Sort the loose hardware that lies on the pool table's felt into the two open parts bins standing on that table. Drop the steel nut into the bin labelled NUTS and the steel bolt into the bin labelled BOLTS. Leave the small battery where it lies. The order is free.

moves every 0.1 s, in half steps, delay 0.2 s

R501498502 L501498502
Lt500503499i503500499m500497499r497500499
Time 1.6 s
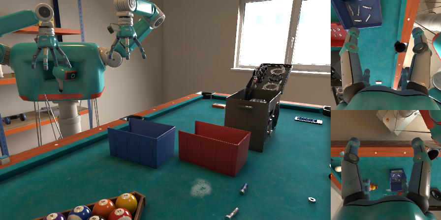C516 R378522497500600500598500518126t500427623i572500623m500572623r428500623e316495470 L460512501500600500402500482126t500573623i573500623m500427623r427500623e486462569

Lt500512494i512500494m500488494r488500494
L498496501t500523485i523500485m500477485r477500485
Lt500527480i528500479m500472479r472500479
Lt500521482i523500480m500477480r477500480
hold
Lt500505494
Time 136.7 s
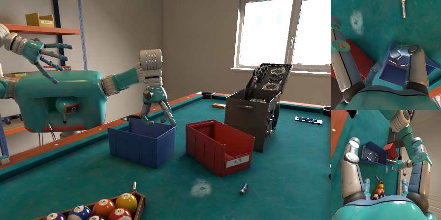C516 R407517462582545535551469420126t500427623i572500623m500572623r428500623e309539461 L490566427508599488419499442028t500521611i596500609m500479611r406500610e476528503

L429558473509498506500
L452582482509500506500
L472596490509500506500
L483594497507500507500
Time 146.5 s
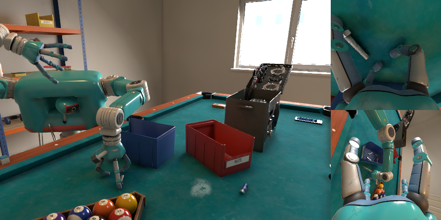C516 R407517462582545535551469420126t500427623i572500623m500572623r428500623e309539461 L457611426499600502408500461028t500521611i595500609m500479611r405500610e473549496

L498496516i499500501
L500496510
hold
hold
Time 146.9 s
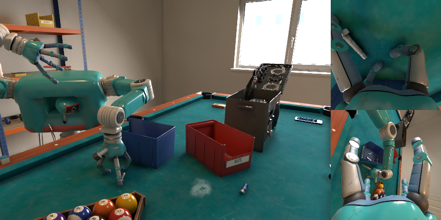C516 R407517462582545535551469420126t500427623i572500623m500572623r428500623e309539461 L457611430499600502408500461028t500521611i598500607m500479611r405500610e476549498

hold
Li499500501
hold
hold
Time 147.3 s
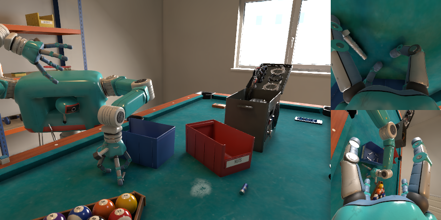C516 R407517462582545535551469420126t500427623i572500623m500572623r428500623e309539461 L457611430499600502408500461028t500521611i597500608m500479611r405500610e476549498

L499484498r498500499
L500470493t500498499i499500501m500504498r500500499
L504466485500506500500t500496498i497500503m500506497r503500502
L511470480499512498500i495500504r505500504
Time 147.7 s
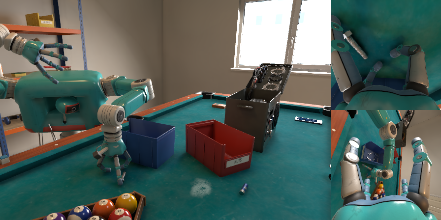C516 R407517462582545535551469420126t500427623i572500623m500572623r428500623e309539461 L457608429499600502408500461027t500520611i596500608m500480611r405500610e475548498

L519480475497522499500t500500501i501500500m500500501r498500499
L525490473498528501500m500497503
L525496473498530501500r496500497
L524496474497530499500m500498501
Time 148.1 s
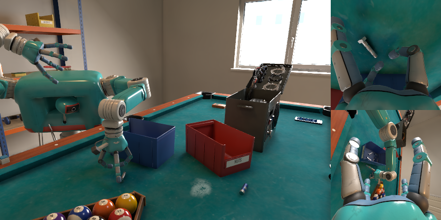C516 R407517462582545535551469420126t500427623i572500623m500572623r428500623e309539461 L461604424499600502403500475022t500518610i595500609m500483610r405500610e471547495

L520494479497526499500
L516496482497520499500
L513496487497516499500
L509496492498512501500
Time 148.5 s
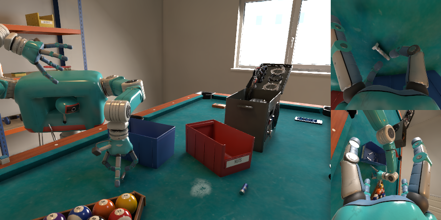C516 R407517462582545535551469420126t500427623i572500623m500572623r428500623e309539461 L466604418499600500400499495025t500519611i596500608m500481611r404500609e465549491

L505496497500506500500
hold
hold
hold
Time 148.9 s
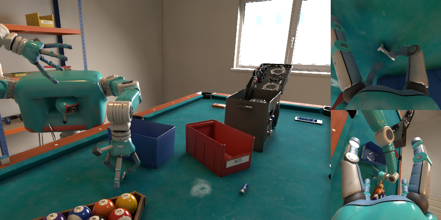C516 R407517462582545535551469420126t500427623i572500623m500572623r428500623e309539461 L467604417499600500400499500025t500519611i596500608m500481611r404500609e462549490

hold
L500502500
L502506499498502501500
L500508500
L501508502
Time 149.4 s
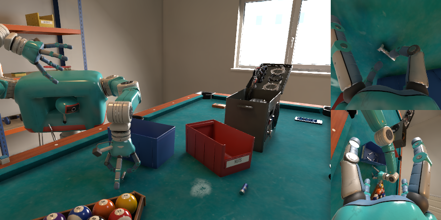C516 R407517462582545535551469420126t500427623i572500623m500572623r428500623e309539461 L467605417499600500400499500025t500519611i596500608m500481611r404500609e462550489

L499510503
L499510503
L498508501
L500508500
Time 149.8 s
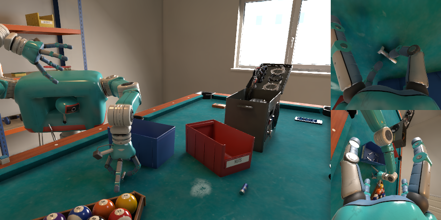C516 R407517462582545535551469420126t500427623i572500623m500572623r428500623e309539461 L467608417499600500400499500025t500519611i596500608m500481611r404500609e462551490

L498508501
L499508503
L501508502
L501508502
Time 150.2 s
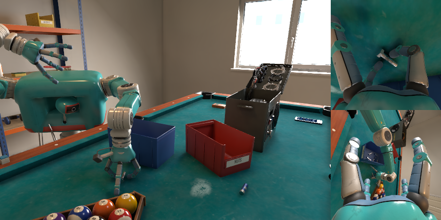C516 R407517462582545535551469420126t500427623i572500623m500572623r428500623e309539461 L467610417499600500400499500025t500519611i596500608m500481611r404500609e462553490

L499508503
L499496503
hold
hold
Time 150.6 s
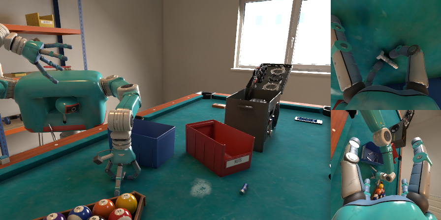C516 R407517462582545535551469420126t500427623i572500623m500572623r428500623e309539461 L467611417499600500400499500024t500519611i596500608m500481611r404500609e462553489

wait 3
Lt500496500m500503500
Lt500495500m500505500
Lt500495500
Lt500496500m500505500
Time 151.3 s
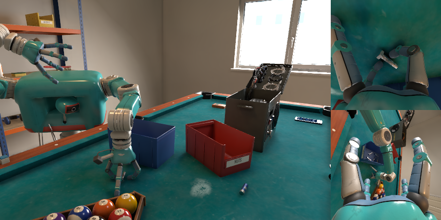C516 R407517462582545535551469420126t500427623i572500623m500572623r428500623e309539461 L467611417499600500400499500020t500516611i596500608m500483611r404500609e462553490

Lt500496500m500505500
Lt500496500m500505500
Lt500495500m500505500
L501498502t500495500m500505500
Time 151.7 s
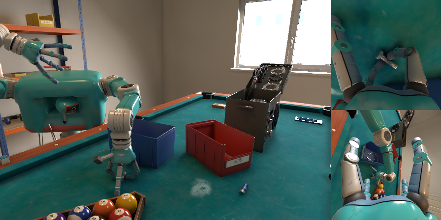C516 R407517462582545535551469420126t500427623i572500623m500572623r428500623e309539461 L467611417499600500400499500010t500511611i596500608m500488611r404500609e462553490

L501500502t500499499m500501499
Lt500498497i497500502m500504496r502500501
Li495500504m500505495r505500504
L498500501t500496498i495500504m500506497r505500505
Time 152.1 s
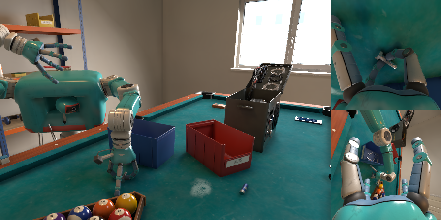C516 R407517462582545535551469420126t500427623i572500623m500572623r428500623e309539461 L467611417499600500400499500007t500510611i596500609m500490611r404500609e462553489

Li495500504m500505498r505500504
Lt500497499i495500504r505500504
Lt500497498i495500504r506500505
hold
